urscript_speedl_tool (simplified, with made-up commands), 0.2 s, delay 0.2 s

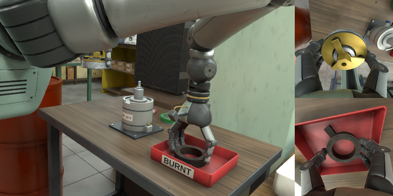R 145 298 614, 0 100 0, -67 0 74, 86, tips 0 -53 145, 23 45 147, 0 51 146, -23 46 147. L -194 101 951, 0 100 1, 81 1 -59, 105, tips 0 63 145, 23 -55 147, 0 -60 147, -23 -56 147. Base. Camera 330, 2 24 97, 100 -7 0

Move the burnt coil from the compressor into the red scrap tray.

right: speedl(in_tool([0.001, 0.001, -0.028, 0.00, 0.00, 0.00]), a=5)
right: rq_move(64)
right: set_thumb([0.000, -0.025, -0.001])
right: set_index([0.000, 0.032, 0.000])
right: set_middle([0.000, 0.024, 0.000])
right: set_ring([0.000, 0.027, 0.000])
left: speedl(in_tool([0.000, 0.000, 0.000, 0.00, 0.00, 0.00]), a=5)
left: rq_move(72)
left: set_thumb([0.000, 0.000, 0.000])
left: set_index([0.000, 0.000, 0.000])
left: set_middle([0.000, 0.000, 0.000])
left: set_ring([0.000, 0.000, 0.000])
set_base([0.000, 0.000, 0.00])
